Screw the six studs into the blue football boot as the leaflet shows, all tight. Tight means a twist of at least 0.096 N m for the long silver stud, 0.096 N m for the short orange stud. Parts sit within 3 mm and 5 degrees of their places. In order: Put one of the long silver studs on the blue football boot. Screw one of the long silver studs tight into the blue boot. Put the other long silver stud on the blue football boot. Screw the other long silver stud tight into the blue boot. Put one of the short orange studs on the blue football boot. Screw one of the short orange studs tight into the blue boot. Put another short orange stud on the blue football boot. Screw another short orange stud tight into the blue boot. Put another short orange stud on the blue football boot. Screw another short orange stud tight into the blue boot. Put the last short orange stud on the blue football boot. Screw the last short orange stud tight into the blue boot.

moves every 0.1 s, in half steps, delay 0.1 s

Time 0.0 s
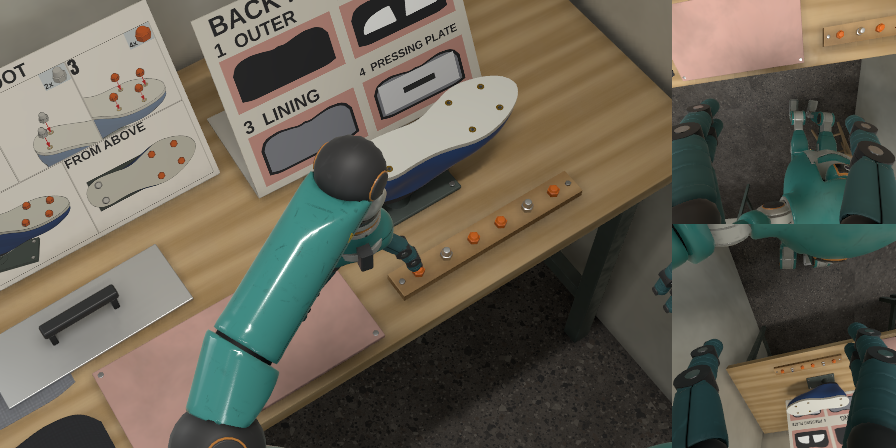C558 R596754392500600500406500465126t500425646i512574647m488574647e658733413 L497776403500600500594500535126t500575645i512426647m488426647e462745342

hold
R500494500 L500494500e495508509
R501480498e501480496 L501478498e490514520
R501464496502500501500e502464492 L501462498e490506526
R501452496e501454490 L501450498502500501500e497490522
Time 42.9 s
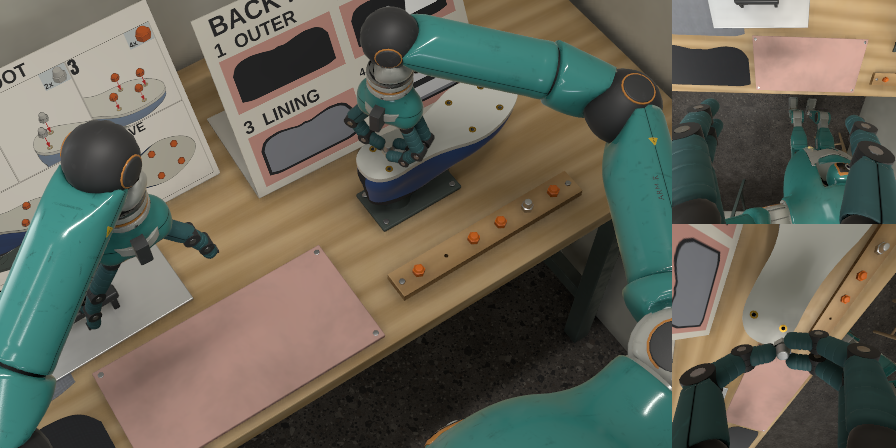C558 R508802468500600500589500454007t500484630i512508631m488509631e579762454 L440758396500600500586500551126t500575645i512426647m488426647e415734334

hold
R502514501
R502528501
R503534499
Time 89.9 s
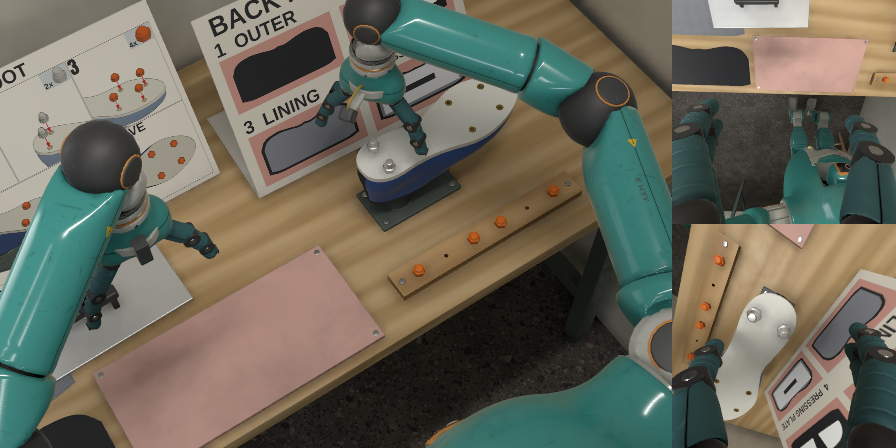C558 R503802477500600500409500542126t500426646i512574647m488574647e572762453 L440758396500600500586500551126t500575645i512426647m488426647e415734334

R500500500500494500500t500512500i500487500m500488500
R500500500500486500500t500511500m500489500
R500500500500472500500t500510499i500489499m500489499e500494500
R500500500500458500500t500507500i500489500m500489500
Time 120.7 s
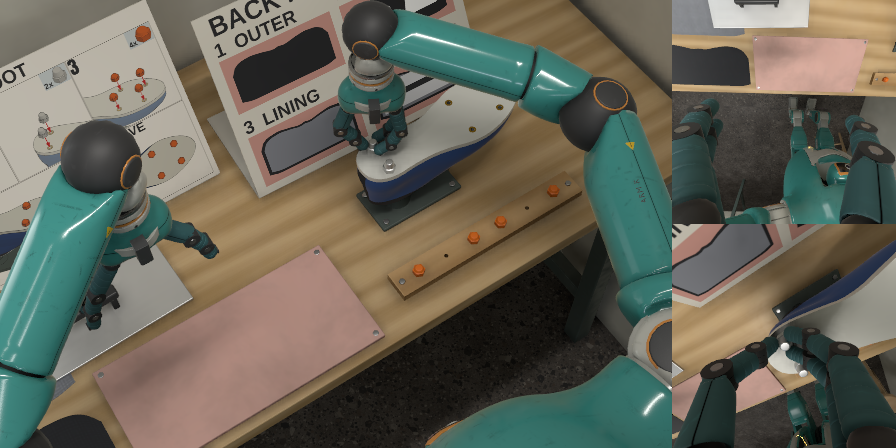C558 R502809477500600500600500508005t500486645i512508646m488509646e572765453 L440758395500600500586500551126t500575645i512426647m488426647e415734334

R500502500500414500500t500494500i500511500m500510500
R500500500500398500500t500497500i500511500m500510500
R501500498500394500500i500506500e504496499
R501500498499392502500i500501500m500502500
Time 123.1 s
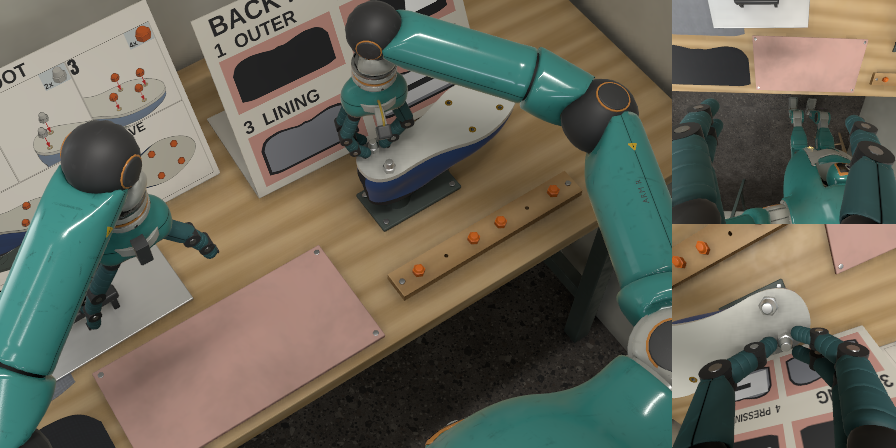C558 R503809477500600500402500480013t500485645i512515646m488515646e573766454 L440758396500600500586500551126t500575645i512426647m488426647e415734334

R500500500500502500500t500504500m500496500
Rt500499500i500496500m500496500
R500500500500502500500t500499500i500496501
R500500500500504500500i500496500m500496500
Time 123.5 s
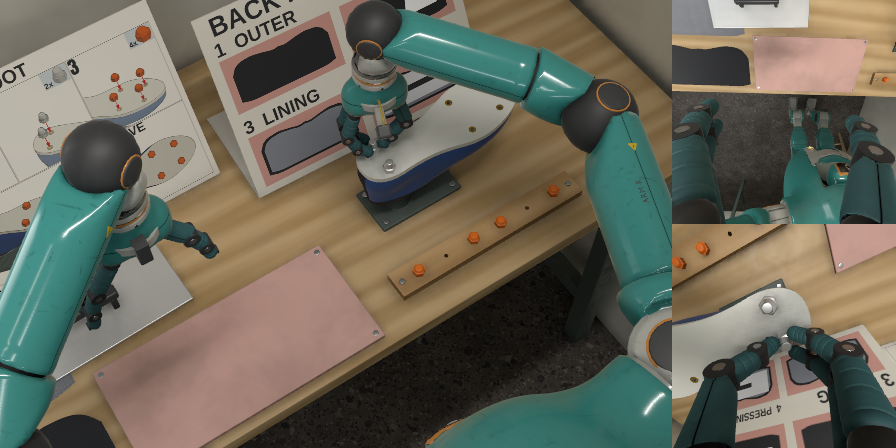C558 R503809477500600500402500480007t500487646i512511646m488512646e573766454 L440758396500600500586500551126t500575645i512426647m488426647e415734334

R500500500500506500500i500495500m500495500
R500500500500510500500i500494500m500495500
R502502501500522500500m500494500
R502502501501554498500t500504498i500497498m500497498e500494500
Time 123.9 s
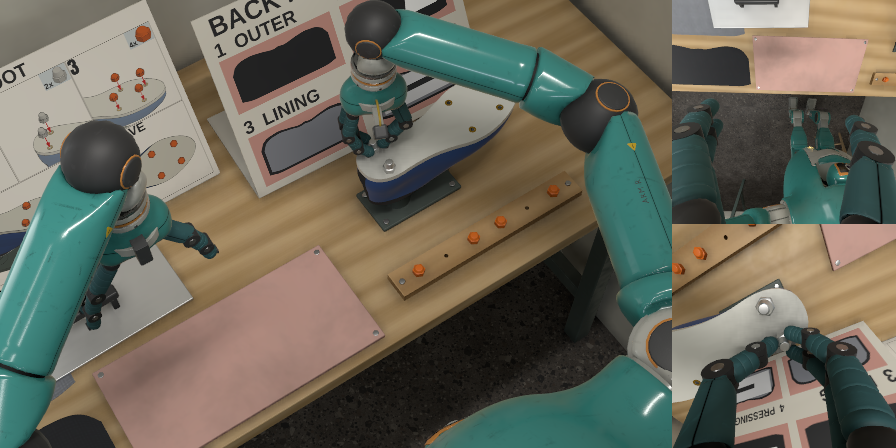C558 R503809477500600500401500485006t500485646i512508648m488509647e573766454 L440758395500600500586500551126t500575645i512426647m488426647e415734334

R502502501501586498500t500508497i500495497m500495497
R502502501500604500500t500506498i500497498
R502502501500606500500
R502502501498606499500i500496498e500496500
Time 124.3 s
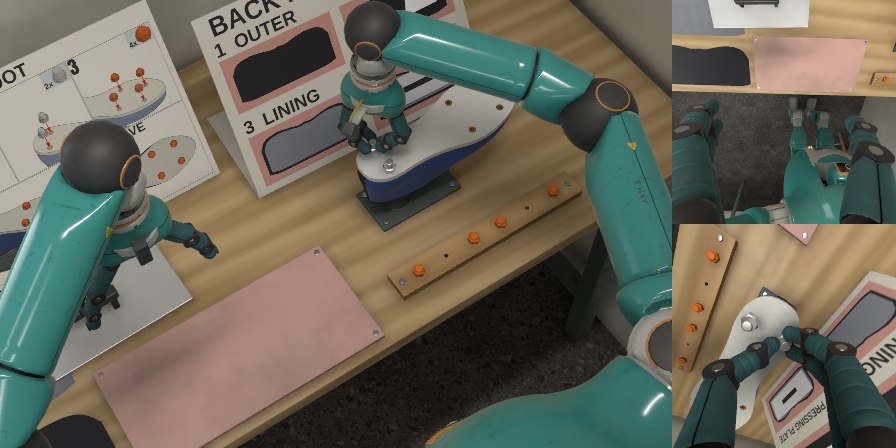C558 R503809477500600500413500549003t500487645i512507647m488508647e573766454 L440758395500600500586500551126t500575645i512426647m488426647e415734334

R502502501498606499500
R502502501500604500500
R502502501500606500500
R502502501500606500500
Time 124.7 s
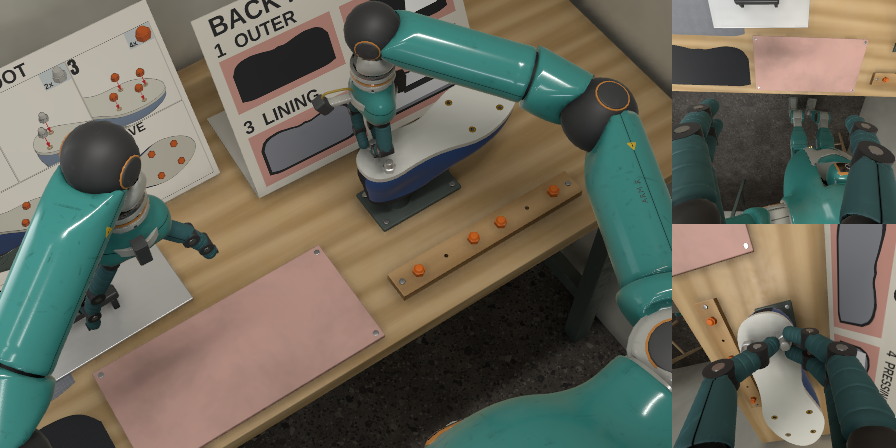C558 R503809477500600500473500596003t500487645i512507647m488508646e573766454 L440758395500600500586500551126t500575645i512426647m488426647e415734334

R502502501500604500500e497494501
R502502501498606499500
R502500501498598499500
R502502501500560500500
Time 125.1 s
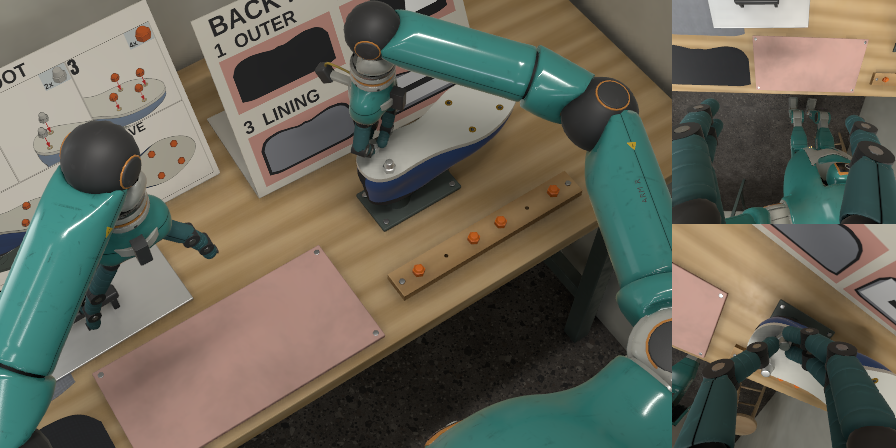C558 R503809477499600500550500587003t500487645i512507646m488508646e573765454 L440758395500600500586500551126t500575645i512426647m488426647e415734334

R503502499501522498500
hold
hold
Rm500497499
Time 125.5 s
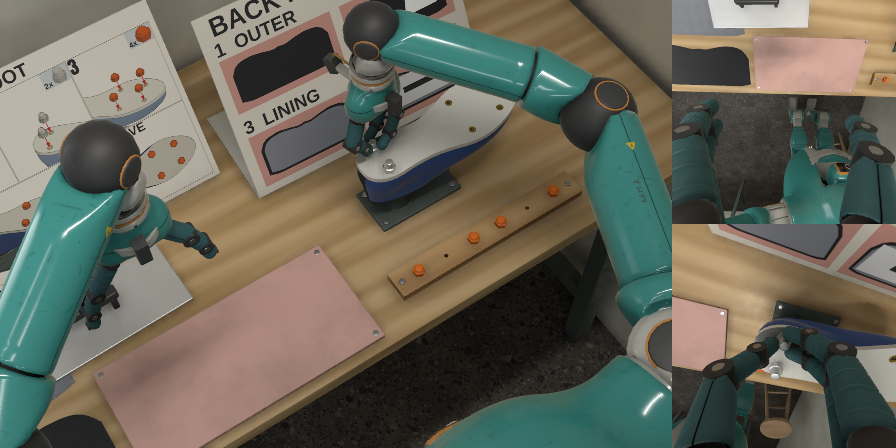C558 R503809477500600500565500576003t500487645i512506646m488508646e573766454 L440758396500600500586500551126t500575645i512426647m488426647e415734334

Rt500503498i500500499m500500499
R503500499t500498500i500507500m500506500
Rt500494500i500511500m500510500
Ri500512501m500510501
Rt500495500i500510501m500506501
Rt500498500i500504500
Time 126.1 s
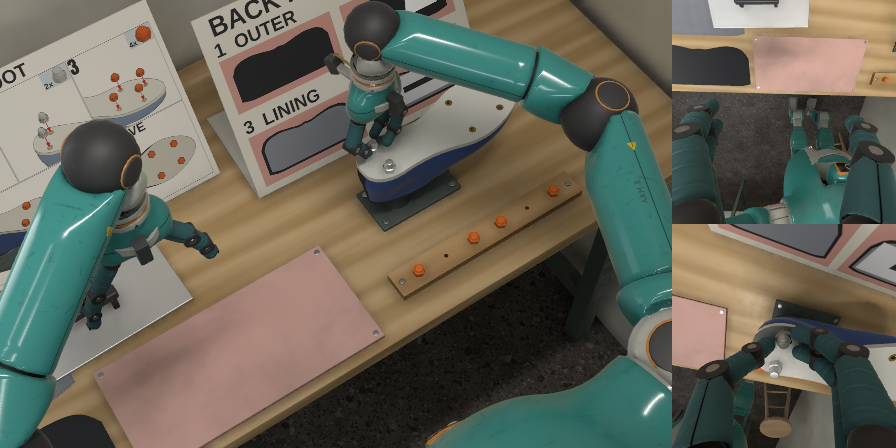C558 R503809477500600500565500576018t500482645i512517646m488517646e573766454 L440758396500600500586500551126t500575645i512426647m488426647e415734334

Ri500501500
Ri500499500
R498496499
R498492499
R500484500
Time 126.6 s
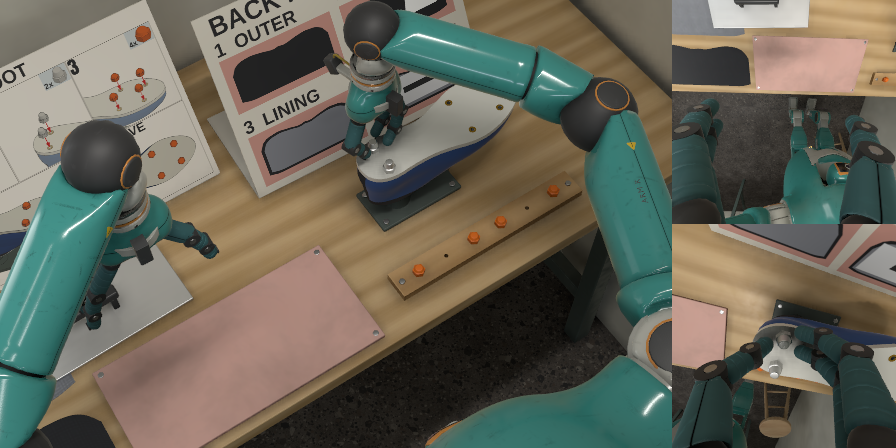C558 R503809477500600500564500577021t500480645i512519646m488518647e573765454 L440758396500600500586500551126t500575645i512426647m488426647e415734334

R500476500
R500472500
R500476500
R500486500
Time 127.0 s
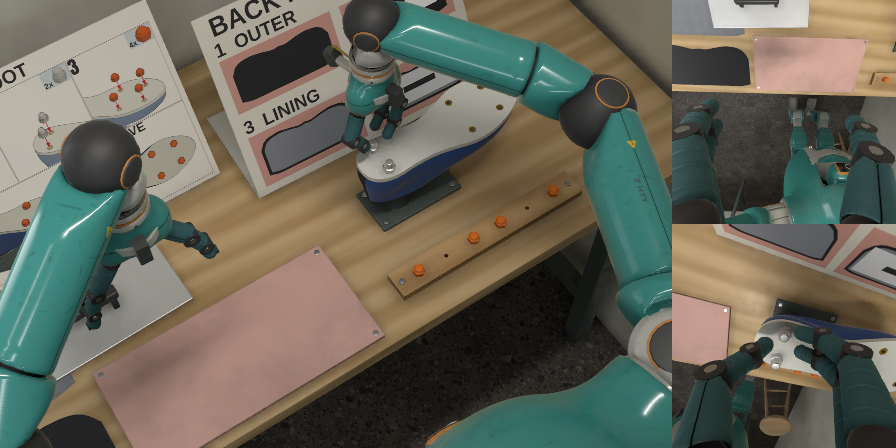C558 R503804477500600500564500577021t500480645i512519646m488518647e572763453 L440758396500600500586500551126t500575645i512426647m488426647e415734334

hold
R500500500
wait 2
Rt500492503i500508503m500508502
Rt500477506i500526505m500525505
Rt500461504i500541503m500539503
